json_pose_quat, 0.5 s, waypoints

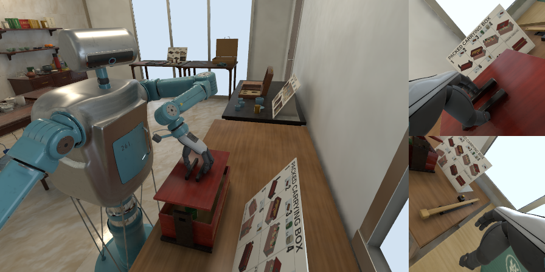R 345 -621 173, -1 -1 -100, 96 27 -1, 73, tips 15 3 124, 21 90 126, 4 91 125. L 417 -21 207, 0 0 -100, -100 0 0, 46, tips 15 -17 124, 21 -78 125, 4 -78 125. Base. Camera 632 -601 664, -27 84 -47, 96 29 -3
{"right": {"position": [0.345, -0.621, 0.173], "rotation": [0.000, 0.603, 0.798, -0.005], "gripper": 0.073, "thumb": [0.015, 0.003, 0.124], "index": [0.021, 0.090, 0.126], "middle": [0.004, 0.091, 0.125]}, "left": {"position": [0.417, -0.021, 0.207], "rotation": [0.001, 0.707, -0.707, -0.001], "gripper": 0.046, "thumb": [0.015, -0.017, 0.124], "index": [0.021, -0.078, 0.125], "middle": [0.004, -0.078, 0.125]}, "base": [0.000, 0.000, 0.000]}

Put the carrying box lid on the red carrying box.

{"right": {"index": [0.021, 0.091, 0.125]}, "left": {"position": [0.420, -0.016, 0.180], "rotation": [-0.004, 0.707, -0.707, -0.001], "gripper": 0.031, "thumb": [0.018, -0.046, 0.116], "index": [0.020, -0.059, 0.121], "middle": [0.004, -0.067, 0.123]}}
